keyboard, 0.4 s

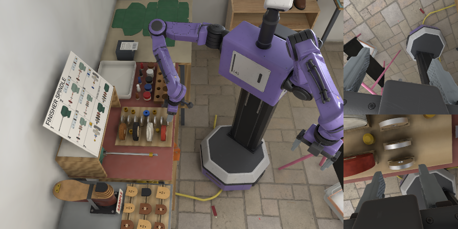R -58 1264 884, -21 98 1, 5 1 100, 55. L 420 854 422, 0 100 0, -73 0 69, 94. Camera 1347, -3 82 57, 100 4 0

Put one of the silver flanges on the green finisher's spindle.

R> f12
